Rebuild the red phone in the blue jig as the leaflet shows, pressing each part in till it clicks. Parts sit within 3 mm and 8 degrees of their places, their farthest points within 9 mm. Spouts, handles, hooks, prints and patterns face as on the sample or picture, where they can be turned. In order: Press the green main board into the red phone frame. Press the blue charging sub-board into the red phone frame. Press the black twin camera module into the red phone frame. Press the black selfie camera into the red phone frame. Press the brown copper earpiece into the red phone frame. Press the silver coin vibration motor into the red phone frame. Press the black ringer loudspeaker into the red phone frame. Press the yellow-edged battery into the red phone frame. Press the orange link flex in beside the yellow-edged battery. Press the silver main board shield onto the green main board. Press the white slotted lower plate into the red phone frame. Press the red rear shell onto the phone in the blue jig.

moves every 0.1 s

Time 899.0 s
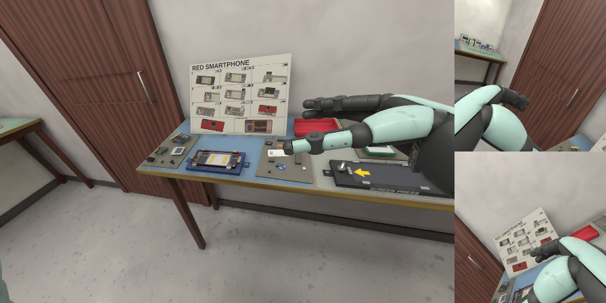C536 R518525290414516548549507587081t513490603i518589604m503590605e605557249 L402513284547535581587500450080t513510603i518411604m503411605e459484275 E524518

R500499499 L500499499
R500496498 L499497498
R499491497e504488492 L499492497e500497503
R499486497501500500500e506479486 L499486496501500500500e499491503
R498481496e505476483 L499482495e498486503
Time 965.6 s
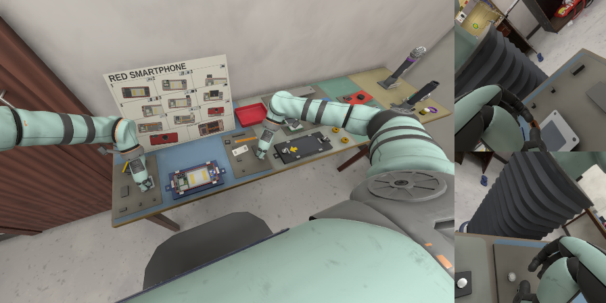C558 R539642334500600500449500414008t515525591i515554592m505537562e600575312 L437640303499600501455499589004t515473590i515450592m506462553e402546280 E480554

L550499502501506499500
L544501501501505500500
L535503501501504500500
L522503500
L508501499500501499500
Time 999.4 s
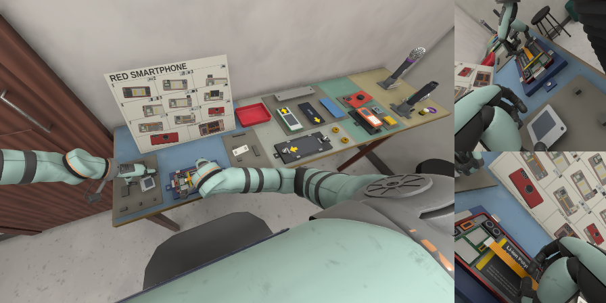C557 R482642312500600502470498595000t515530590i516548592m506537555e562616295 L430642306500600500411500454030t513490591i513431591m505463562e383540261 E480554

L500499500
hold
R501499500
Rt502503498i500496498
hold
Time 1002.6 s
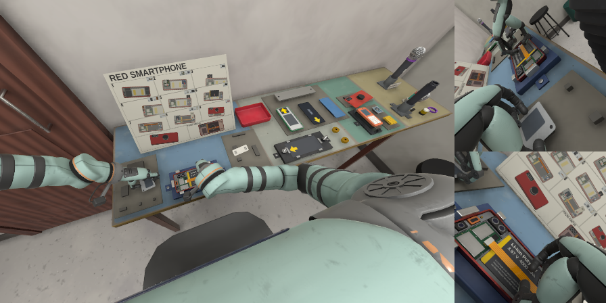C557 R482644311499600502464498593008t515525590i515554592m506537557e564615297 L431647305500600500411500454025t513487591i513434591m505463556e383545262 E480554

Rm499500504
R500499500500498500500t499502500i500497500m499500503
R497499498499493500500t499504500i500495500 L501495499
R494498497499488500500 L501490500500501500500
R492498497499485499500t500503500i501495500 L501485500500502500500t501496499i501505498m500500499
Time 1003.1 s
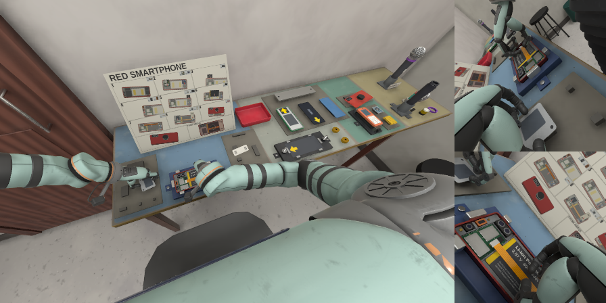C557 R481644311499600501455499589003t514528590i515551592m505536562e565612300 L431645305500600500411500455025t513486590i513434592m505463556e383543262 E480554

R492499497499486499500e500486517 L501483499500503500500
R496501497499492500500t500502500e501490511 L500487499500508500500t500495499i501505498m500500498
R500503498t500503500 L500493499500512500500
R501505499t500500499i500498499 L501497500500508500500
R501507499t501502498i501496498m500500498 Lm500499499
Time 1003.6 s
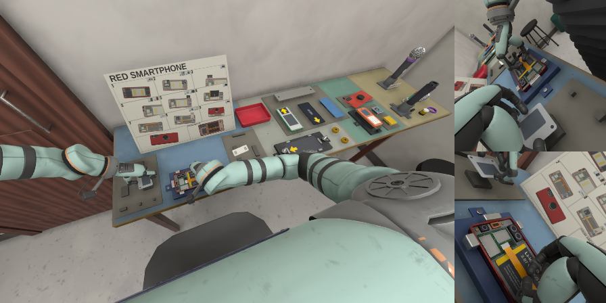C557 R478645310500600500443500583000t514531590i516547591m505537562e565609305 L431640305500600500406500467025t513486591i513434591m505463554e383539262 E480554

R501510499t501502499i501496499m500500497 L500499499500501500500
R501511499
R501511499m500500497 L500499500
R501511498499499499500
hold
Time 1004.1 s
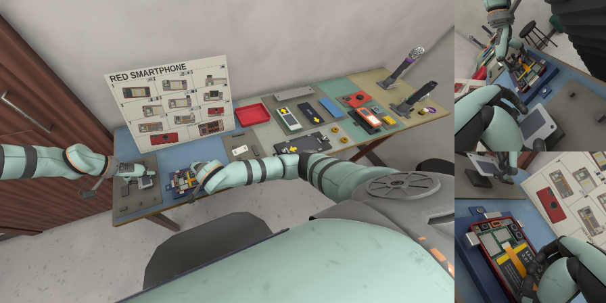C557 R478646311499600500443500582000t515531588i517545588m505537558e565609306 L431640305500600500405500468025t513486591i513434591m505462553e383540263 E480554

Rm501500497
hold
hold
Rm500500498
L499498501
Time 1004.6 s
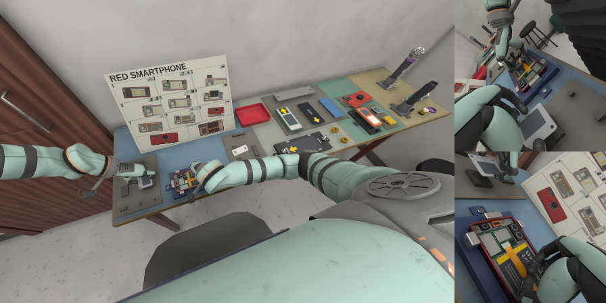C557 R478646311499600500443500582000t515531588i517545588m506537554e565609306 L431640305500600500405500468025t513486591i513434591m505462553e383540263 E480554

hold
Rm500501499 L500499500
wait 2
R501500498t500501502i499499502 L505499500
R502490500t500496502i499506503m500499504 L511499500
R511484507500501500500t499489503i498513503m500500505 L516498499500500501500
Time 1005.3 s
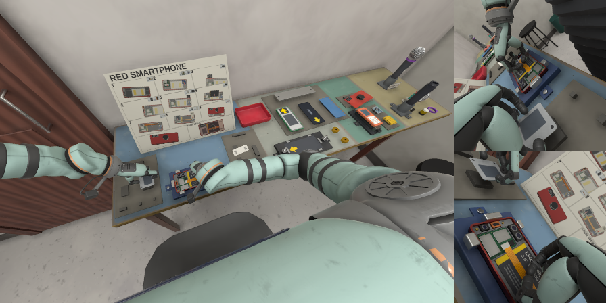C557 R479644310500600499443501582000t515531589i516546590m506537554e565609305 L433640305500600500405500468025t513486591i513434591m505462553e385539263 E480554

R522483515501502500500t499488501i498515501m500498507 L521498498499500502500
R530488521501503500500t499491501m500499506e528484509 L526498498
R535494525500503500500m500500504e535480509 L529498499500500502500
R536497528500503500500t500498500e537479505 L529499499
R536498528500504500500e536478502 L528499499499500501500
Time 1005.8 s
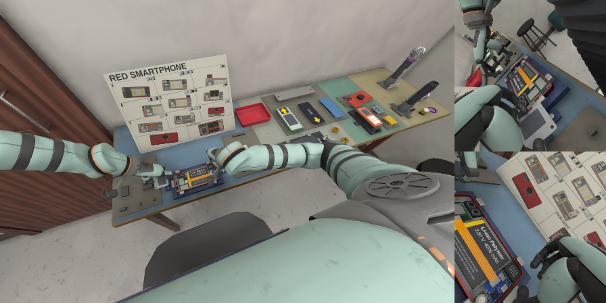C557 R494639323500600500447500585017t514519591i514561591m506536562e581600308 L447640304497600499405497468025t513486591i513434591m505462553e393537272 E480554

R536499527500504500500e534477500 L527499499499500501500
R536500527500503500500 L527500498500500502500
R536500527500503500500 L525500498
R534501526500503499500 L522501499500500501500
R528504522501503499500 L516503499
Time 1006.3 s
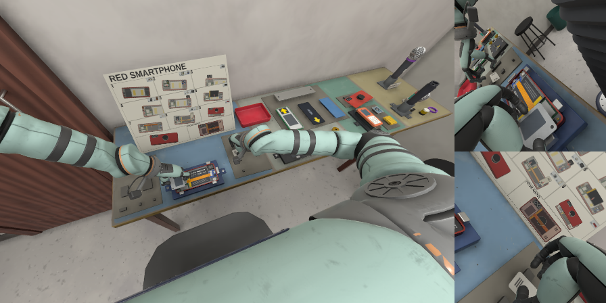C557 R514640338500600499452501588018t514518591i514561591m506537562e599588307 L460641304494600498406494467025t513486591i513434591m505462553e404535281 E480554

R521507516501502500500 L510504499
R510505508 L505502499
R502500501 L501500499500500500500
hold
hold
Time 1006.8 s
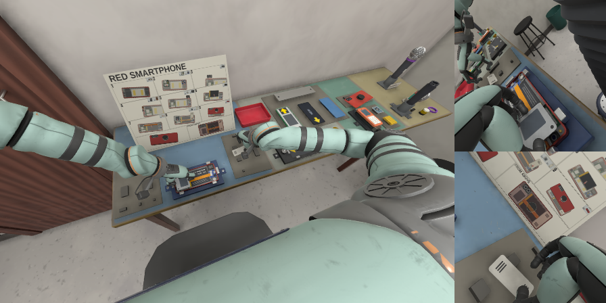C557 R520642343500600500454500589018t514518591i514561591m506537562e602585305 L464642304494600498406493467025t513486591i513434591m505462553e407536283 E480554

hold
hold
R499499498 L499499498
hold
R499499498
hold
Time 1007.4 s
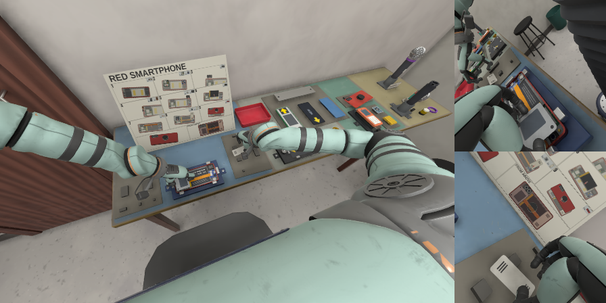C557 R519642342500600500454500589018t514518591i514561591m506537562e602586305 L463642304494600498406493467025t513486591i513434591m505462553e407536282 E480554

hold
R498502497
R495506496
R496507497
R498506498
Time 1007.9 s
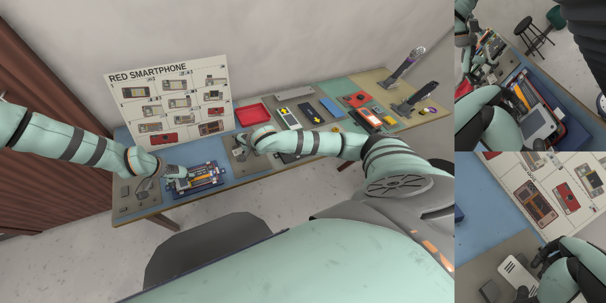C557 R518645342500600500454500589018t514518591i514561591m506537562e601588305 L463642304494600498406493467025t513486591i513434591m505462553e407536282 E480554

R498504498
R499503498
R500501498
R501499497
R502498496
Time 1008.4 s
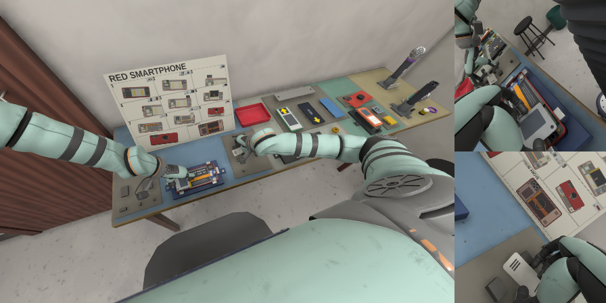C557 R518647341500600500454500589018t514518591i514561591m506537562e601589304 L463642304494600498406493467025t513486591i513434591m505462553e407536282 E480554

R502498496
R501498495
R501499495
R501499497
R500498499
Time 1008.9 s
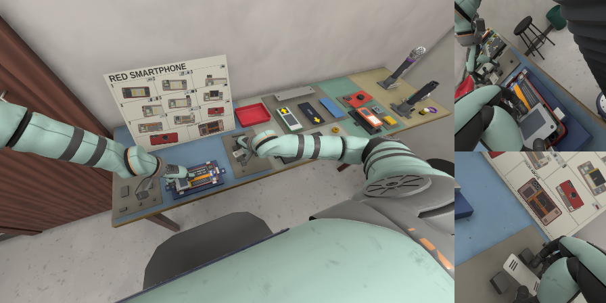C557 R519647339500600500454500589018t514518591i514561591m506537562e602589303 L463642304494600498406493467025t513486591i513434591m505462553e407537283 E480554

R498498501
R498498502 L499499499499500500500
R499495501 L499500498495500499500
R500492500 L499501497492501498500
R502489501 L499502498494501498500
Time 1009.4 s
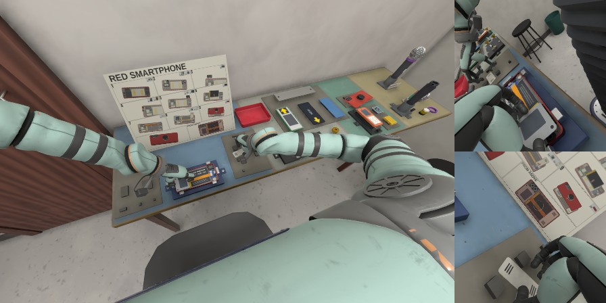C557 R519645340500600500454500589018t514518591i514561591m506537562e602588304 L463643303495599490405492469025t513486591i513434591m505462553e407537283 E480554

R504488502 L499503498
R504491501
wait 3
Lt500496499i500505499
Lt500499500i500502500m500501504
Lt500503500i500498500m500500505
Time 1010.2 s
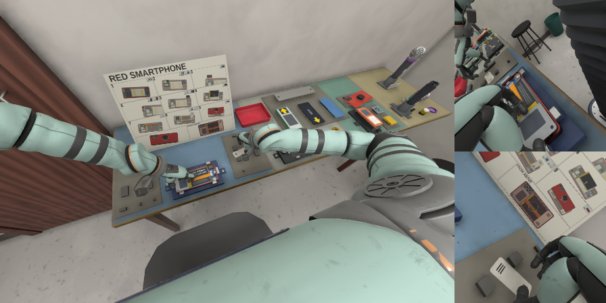C557 R520642341500600500454500589018t514518591i514561591m506537562e603586304 L463644303496599489405493469025t513486591i513434591m505462553e407538283 E480554

Lt499504500i500496500m500502507
Lt499505500m500500506
Lm500500504
Lt500504500
hold
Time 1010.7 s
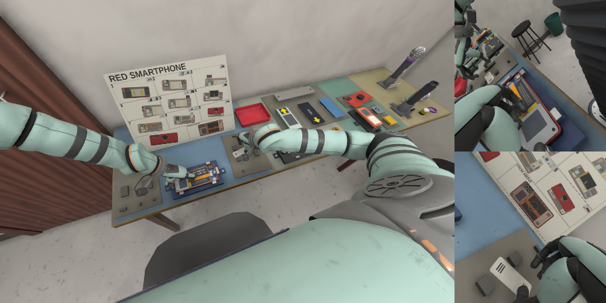C557 R520642341500600500454500589018t514518591i514561591m506537562e603586304 L463644303496599489405492469031t512490591i513430591m505463562e407538283 E480554

L499499499
L499496499
L499496499
L499497499t501500500
Lt501499500
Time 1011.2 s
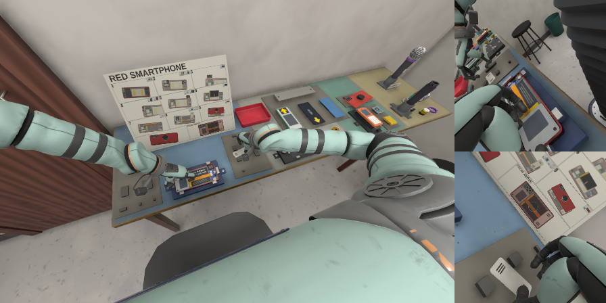C557 R520642341500600500454500589018t514518591i514561591m506537562e603586304 L463643303496599489405493469033t513492591i513430591m505463562e407537283 E480554

hold
Lt500499500
L500499498501497500500t500494499i500506500
L499499498502491500500t501488499i501511500
L499499499503487500500i501512500
L499499499504486500500t501490500
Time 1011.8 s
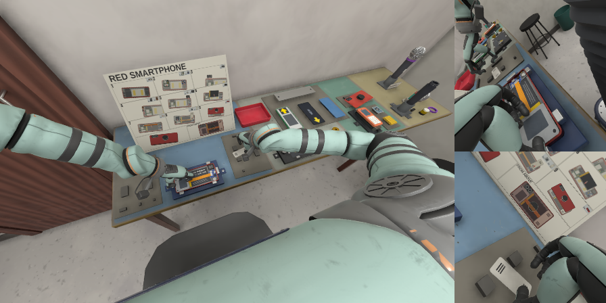C557 R520642341500600500454500589018t514518591i514561591m506537562e603586304 L463643303497600491410493458018t514482590i514440591m505463562e405538282 E480554

L499499499504486500500i501505500
L499499499503487500500t500503501i500501500
L500499499503487500500t500503499i501504499m500500498e498505499
L500499499504486500500t500501499i500501500m500501500
L500499499504486500500t500497500m500500501
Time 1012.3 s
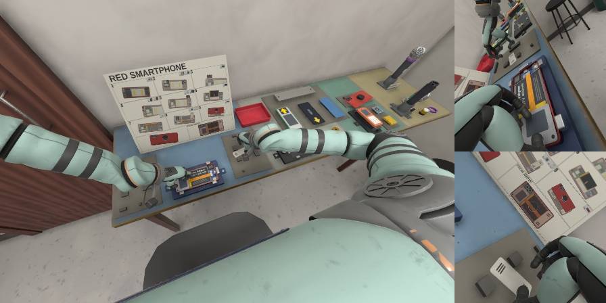C557 R520642341500600500454500589018t514518591i514561591m506537562e603586304 L463643304499600497424497435013t514480590i515445591m505463561e402540280 E480554

L499499499503486499500t501496501m500500501
L499501498502489499500t500499500i500502500
L500503499t500498499i500504499m500500498
L500505498t500500499i500501500m499500500
L500506499t500499500i500499500m500500501
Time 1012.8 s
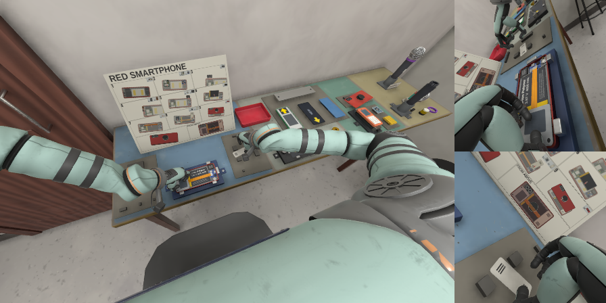C557 R520642341500600500454500589018t514518591i514561591m506537562e603586304 L463644304500600500435500424009t514477590i515447590m505464561e400544279 E480554

L500509499t500499500i499498501m500500501e502508502
L500512498i499497502e502511502
L499513498i500499502e502511502
Lt501498501i500502501m500500498e501511501
Lt501498501i500503501m500500497
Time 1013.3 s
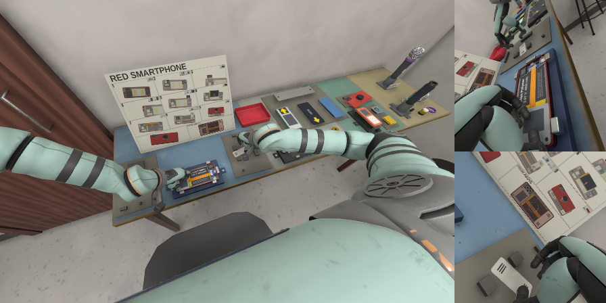C557 R520642342500600500454500589018t514518591i514561591m506537562e603586305 L463645305500600501435501424008t514475588i515446589m505464562e400545280 E480554

hold
Lm500500497
R499502500500499500500
R498508500501496500500e499500501
R498512500501496500500 Lm500500497
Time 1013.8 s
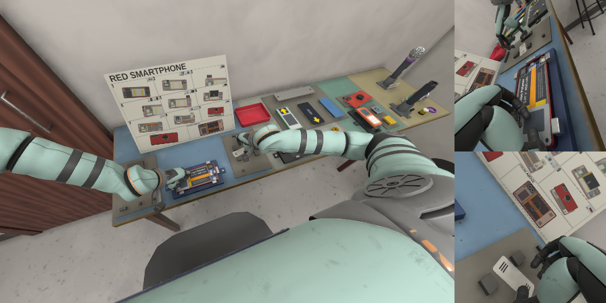C557 R520644342500600500453500588018t514518591i514561591m506537562e602586305 L463645305500600501435501424005t514473587i515447588m505464558e400546280 E480554

R499512501
R500510500
R500507500 Lm500500498
R500504500
hold
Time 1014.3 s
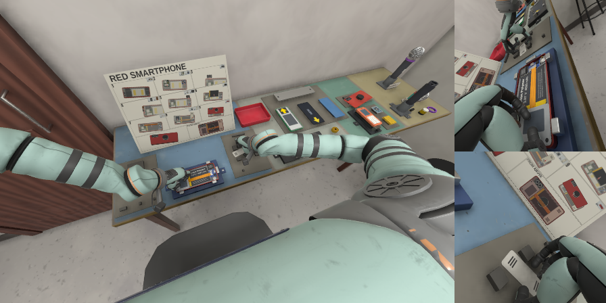C557 R519649342500600501450499587018t514518590i514561591m506537562e602588305 L463645305500600501435501424005t514473587i515447588m505463554e400546280 E480554

Lm500499499
hold
Rt500500501i500499502
Rt500505501i500495501
Rt501510500i501490501
Rt500502500i500499500
R500503499t500503499i500497499m500500498
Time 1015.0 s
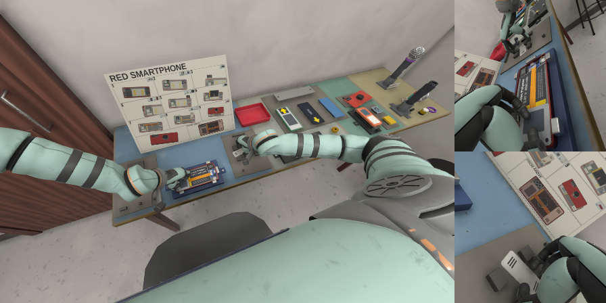C557 R519649342500600501450499587012t514522591i514557591m506537562e602588305 L463645305500600501435501424005t514473587i515447588m505462553e400546280 E480554

Rt500503499m500500497
hold
Rm500500497
hold
hold
R500497500t501503500i501496500m500500497 L499500498t500501503i499501503
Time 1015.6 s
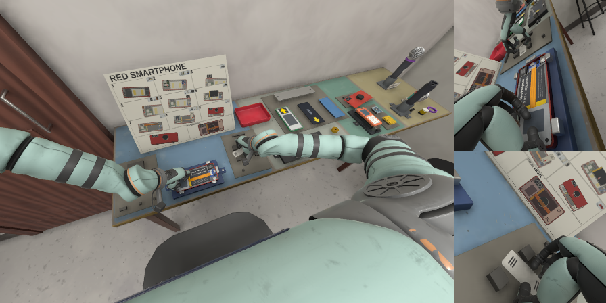C557 R519649342500600501450499587012t514523590i514558591m506537557e602588304 L463645305500600501435501424005t514473587i515447588m505462553e400545280 E480554

R499490499500499500500 L498490498t500505503i499495503m500501503
R496481497500495500500 L493483497502501500500t499512502i498489502m500501507
R493475492500491499500t500505499i500496499m500501498 L488479494506502500500t499513501i498487501m500499507
R486480486500483498500t500505498 L480480491509503500500m500500505e475491478
R479488482500475498500 L473482490510503499500t499505500m500500503e470493471
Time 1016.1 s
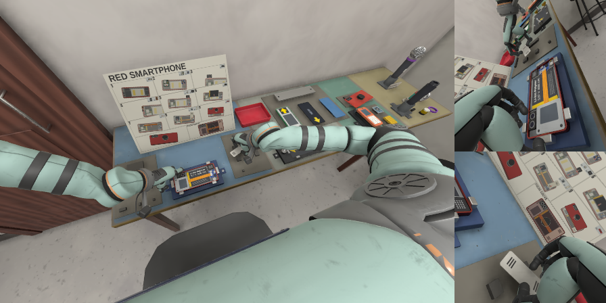C557 R515640337501600501433500575012t514523591i514557592m506538554e602583307 L456636302501599510433508427025t513486590i513434591m505463561e393540273 E480554

R476493481500471498500 L470485491511504499500
R476497481500470498500 L470486491512504499500m500500501
R477498481499471497500 L470486491512504500500
R477499481499471497500 L470486491512504500500
R477499481499471498500 L470486491512503500500e477504450
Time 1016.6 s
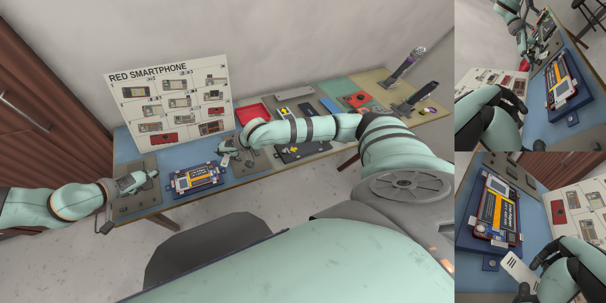C557 R504639328506600502406505533012t514523590i514557592m506538554e595578315 L441629298503595530428523435026t513488590i513433591m505463562e376540249 E480554

R477499480498471498500 L471486491513503500500e481504449
R478500481498471497500e486497512 L472487491512503500500e485506448
R478501481498471497500e469495517 L473488492511503500500e490507450
R479505483498474497500 L477489493510503500500e494505461
R483509486498479498500 L483493494507502501500
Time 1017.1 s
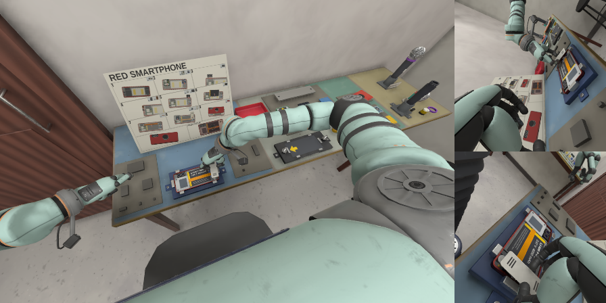C557 R491641318510599503404510475012t514523590i514557592m506538554e580576324 L425621295505586551424537446027t513488590i513433591m505463562e369541222 E480554

R491504493499488499500 L491495497504501501500
R499501498500496500500 L499497499502501500500
hold
R502499499500500500500
hold
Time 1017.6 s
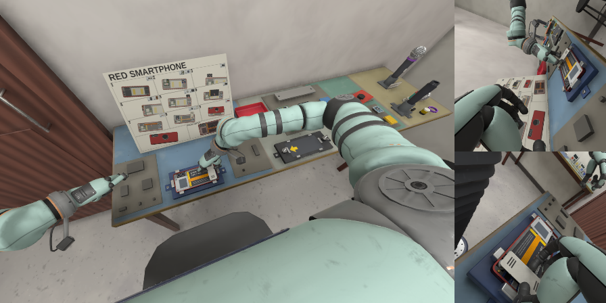C558 R489642316510599503406510468012t514523590i514557592m506538554e576577325 L423620294505585553424538447027t513488590i513433591m505463562e368541218 E480554

hold
hold
R502499500 L502499500
hold
hold
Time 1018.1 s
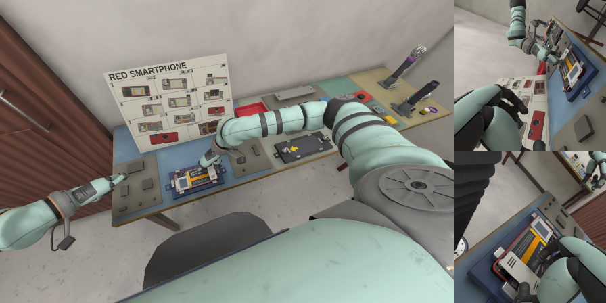C558 R489642316510599503406510468012t514523590i514557592m506538554e576576325 L424620294505585553424538448027t513488590i513433591m505463562e369542219 E480554

hold
hold
R502500499
R502502499
R502502499500499500500
R501502500
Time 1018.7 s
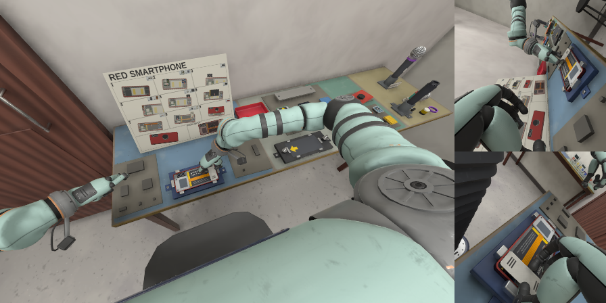C558 R490643316510599503406511467012t514523590i514557592m506538554e577577325 L424620294505585553424538447027t513488590i513433591m505463562e369542219 E480554

R501501500
hold
R501499499i500497499
hold
Rt500501500
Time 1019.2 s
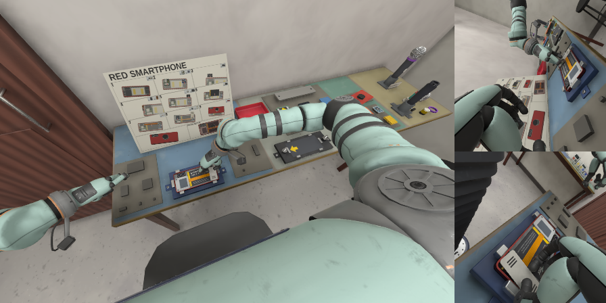C558 R490644316510599503406511467006t514527589i515554591m506538554e577577325 L424620294505585553424538447027t513488590i513433591m505463562e369542219 E480554

Ri501497499
Rt501501500
R501498499
R501496499i500496499
R502494499500504501500t500501500
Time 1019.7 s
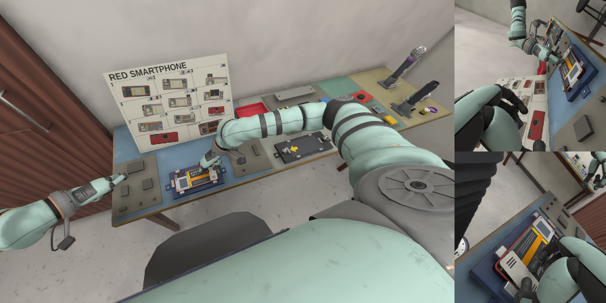C558 R490643316510599503406511467005t515528589i515553591m506538554e577577325 L424620294505585553424538447027t513488590i513433591m505463562e369542219 E480554

R502496499501515502500
R502499499502524503500t500502500i500498500
R501499499502527503500t500498502i500501502m500499504
R501499498501527503500t499502502i500497502m499499509
R501499498501527503500t500498501i500500501
